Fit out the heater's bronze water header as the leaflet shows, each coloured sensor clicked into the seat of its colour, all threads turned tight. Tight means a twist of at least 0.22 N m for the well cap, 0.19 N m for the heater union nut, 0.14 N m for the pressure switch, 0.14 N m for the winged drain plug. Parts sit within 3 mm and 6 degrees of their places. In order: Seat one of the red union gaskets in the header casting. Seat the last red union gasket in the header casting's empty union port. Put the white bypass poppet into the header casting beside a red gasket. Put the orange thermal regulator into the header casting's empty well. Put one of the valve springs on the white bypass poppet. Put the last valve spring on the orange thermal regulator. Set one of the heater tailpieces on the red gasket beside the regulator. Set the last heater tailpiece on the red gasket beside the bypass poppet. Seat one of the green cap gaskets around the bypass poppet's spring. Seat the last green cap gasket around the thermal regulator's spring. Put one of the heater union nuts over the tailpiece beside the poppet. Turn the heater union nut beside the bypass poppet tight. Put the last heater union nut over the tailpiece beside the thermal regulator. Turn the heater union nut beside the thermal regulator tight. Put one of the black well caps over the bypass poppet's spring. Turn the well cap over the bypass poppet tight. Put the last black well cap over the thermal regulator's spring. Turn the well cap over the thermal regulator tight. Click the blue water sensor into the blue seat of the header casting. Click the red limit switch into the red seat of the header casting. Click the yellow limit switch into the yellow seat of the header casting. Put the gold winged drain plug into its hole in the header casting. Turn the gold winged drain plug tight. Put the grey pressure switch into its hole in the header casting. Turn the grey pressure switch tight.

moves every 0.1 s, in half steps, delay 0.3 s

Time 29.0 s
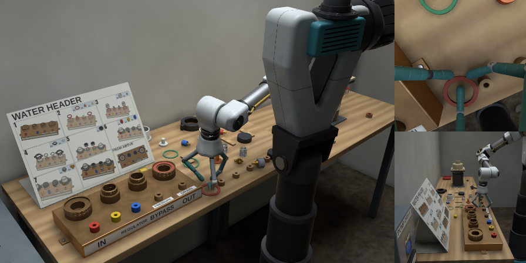C528 R511701527498600507595504469024t500481668i516509668m484510668e586607571

Rm500499501
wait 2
Rt500505500i495498500m503497501
hold
Ri496497500m503498501
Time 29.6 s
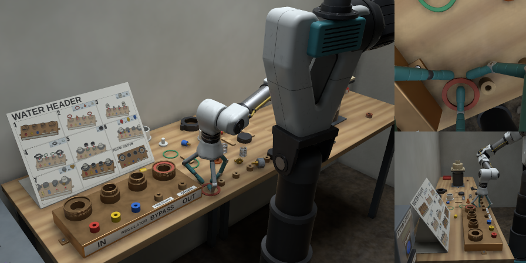C528 R511702527498600507595504469023t500482667i516509668m485510666e587607571

Rt500504501i496497500m503498501
Rt500504501i496497500m503498501
Rt500504501i495498500m503498501
Rt500504501i500501500m499501501
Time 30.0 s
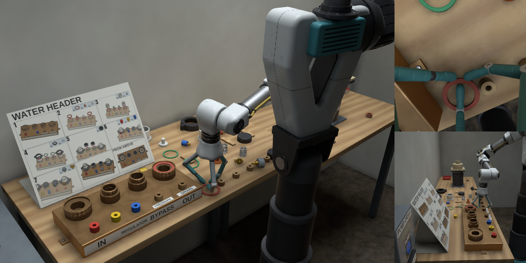C528 R511702527498600507595504469012t500488667i510506668m488507666e586607571

Rt500501500i498499499m501500500
Rt500502498i495497497m504498498
Rt500502498m505497498
Rt500503498i494497497
R502498499
